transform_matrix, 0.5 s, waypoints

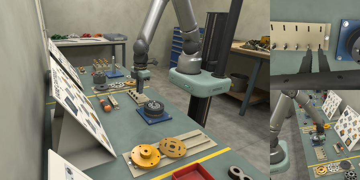R 437 83 70, 0 0 -100, -11 99 0, 13. Base. Camera 816 794 447, -40 -81 -42, -90 44 2
matrix: -0.994 -0.109 0.000 0.437 -0.109 0.994 0.002 0.083 0.000 0.002 -1.000 0.070; gripper: 0.013
base: 0.000 0.000 0.000

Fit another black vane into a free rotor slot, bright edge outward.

matrix: -1.000 0.013 0.000 0.441 0.013 1.000 0.002 0.064 0.000 0.002 -1.000 0.036
